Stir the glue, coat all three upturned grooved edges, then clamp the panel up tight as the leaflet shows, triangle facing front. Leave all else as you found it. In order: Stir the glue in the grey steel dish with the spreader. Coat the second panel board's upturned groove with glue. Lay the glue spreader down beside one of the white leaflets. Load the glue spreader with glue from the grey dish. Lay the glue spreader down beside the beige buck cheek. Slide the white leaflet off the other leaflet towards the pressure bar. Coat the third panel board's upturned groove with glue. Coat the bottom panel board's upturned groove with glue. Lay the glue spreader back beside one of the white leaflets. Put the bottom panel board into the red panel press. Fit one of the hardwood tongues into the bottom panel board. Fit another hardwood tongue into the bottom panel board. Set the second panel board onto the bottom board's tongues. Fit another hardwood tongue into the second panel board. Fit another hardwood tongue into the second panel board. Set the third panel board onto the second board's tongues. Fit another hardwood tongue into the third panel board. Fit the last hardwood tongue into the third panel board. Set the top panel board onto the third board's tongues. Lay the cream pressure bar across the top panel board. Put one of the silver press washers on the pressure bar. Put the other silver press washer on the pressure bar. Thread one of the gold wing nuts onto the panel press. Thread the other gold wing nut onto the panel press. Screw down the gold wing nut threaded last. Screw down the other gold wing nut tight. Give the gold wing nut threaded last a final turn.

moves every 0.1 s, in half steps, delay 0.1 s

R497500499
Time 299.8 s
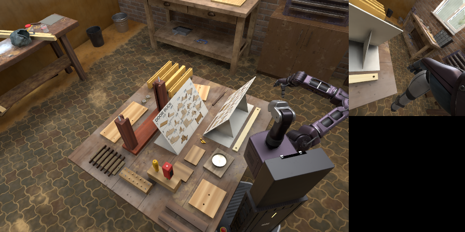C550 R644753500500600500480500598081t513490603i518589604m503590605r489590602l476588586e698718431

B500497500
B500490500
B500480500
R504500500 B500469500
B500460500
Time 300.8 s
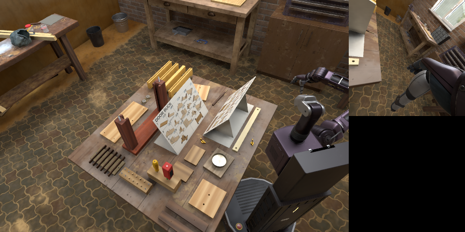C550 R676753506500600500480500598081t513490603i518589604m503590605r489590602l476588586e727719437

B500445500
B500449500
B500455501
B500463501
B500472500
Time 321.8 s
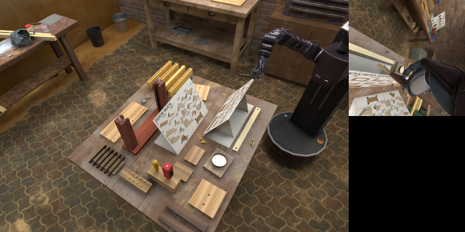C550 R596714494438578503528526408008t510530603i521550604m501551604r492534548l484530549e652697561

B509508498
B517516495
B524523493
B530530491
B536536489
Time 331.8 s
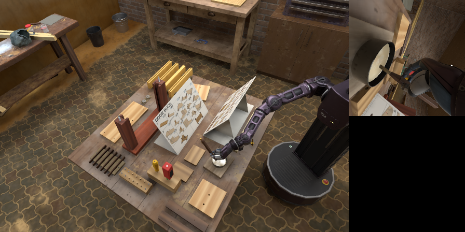C550 R533784408413541528466492406008t510530603i521550604m501552604r492534548l484530549e622745466

R544498476
R548498502
R544498523
R523496542
R502498547e490484549
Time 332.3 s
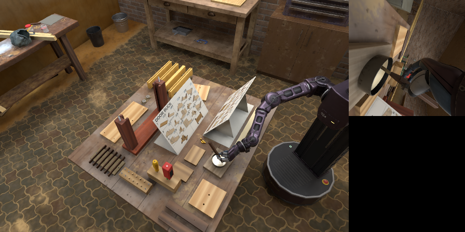C550 R543784408413541527467492406008t510530603i521550604m501551604r492534548l484530549e620742472

R477498539
R462500524
R454500499
R462498474
R482496455
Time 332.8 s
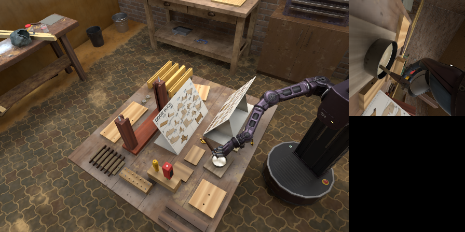C550 R534784412413541528466492406008t510530603i521550604m501552604r492534548l484530549e621744469

R506498450
R529498458
R544498476
R548498502
R542498524e483470554
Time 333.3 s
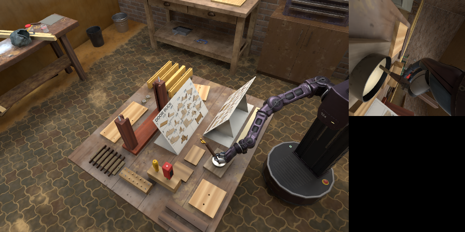C550 R540784404413541528466492406008t510530603i521550604m501552604r492534548l484530549e622743466

R523498542
R502498549
R478498541
R460498525
R455500496
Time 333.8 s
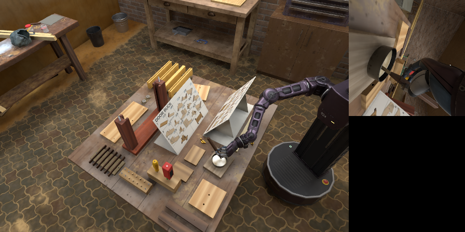C550 R540784413413541528466492406008t510530603i521550604m501552604r492534548l484530549e619740475

R461500473
R482496455
R504496451
R529496458
R544500476
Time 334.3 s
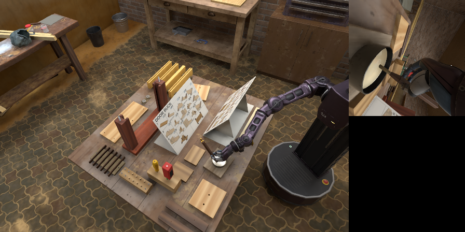C550 R535784405413541528466492406008t510530603i521550604m501552604r492534548l484530549e623745462

R548498502e485470538
R542498524e482470551
R523498542
R506498547
R498498533
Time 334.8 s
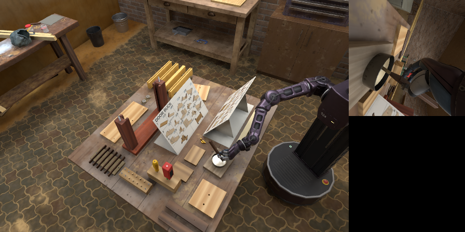C550 R543784410413541528466492406008t510530603i521550604m501552604r492534548l484530549e620740471

hold
hold
R502498499
hold
hold
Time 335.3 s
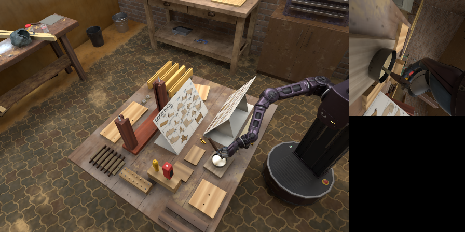C550 R542784412413541528466492406008t510530603i521550604m501552604r492534548l484530549e619739475

hold
R501498502
hold
hold
hold
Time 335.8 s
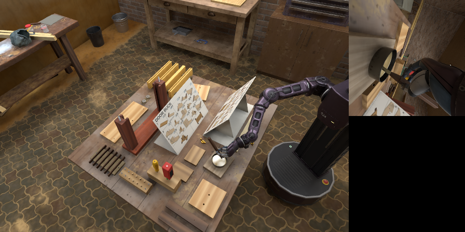C550 R542784413413541528466492406008t510530603i521550604m501552604r492534548l484530549e619739476

R483498505
R463498509
R453498495
R462498474
R483498457
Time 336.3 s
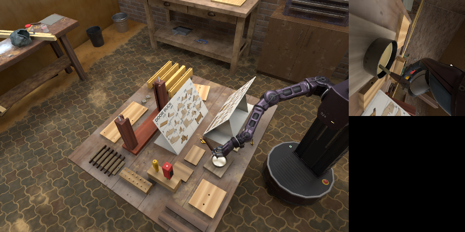C550 R534784412413541528466492406008t510530603i521550604m501552604r492534548l484530549e621743469

R506498450
R529498458
R544498476
R548498502e484470536
R544496523e482466552
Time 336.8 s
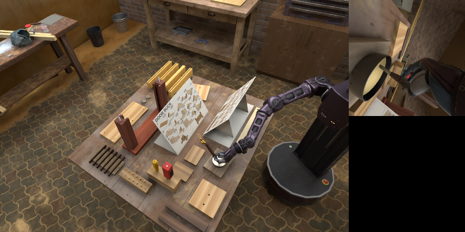C550 R540784405413541528466492406008t510530603i521550604m501552604r492534548l484530549e622742466

R525498542e483480559
R502498549e487492555
R475498540e495498526
R460498523
R455500496
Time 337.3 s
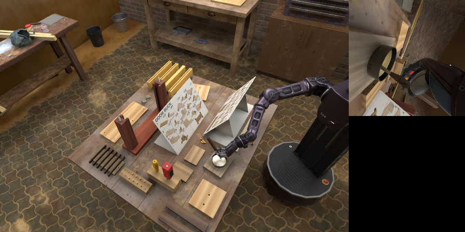C550 R538783414413541528466492406008t510530603i521550604m501552604r492534548l484530549e620740474

R464502474
R483498457e521532440
R504496451
R527496459
R542496477
